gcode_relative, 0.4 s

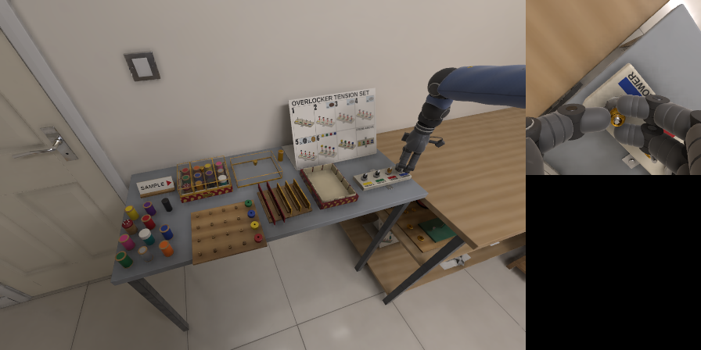R 876 -537 42, 1 0 -100, -92 39 -1, 4, tips 0 -14 158, 15 12 160, -15 12 160. Base. Head 4 43. Camera 140 -2 654, 72 6 -69, 7 -100 -1

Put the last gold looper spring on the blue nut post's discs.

G91 G1 X0.0 Y-0.1 Z-6.4 A0.0 B0.0 C0.0 S0.5
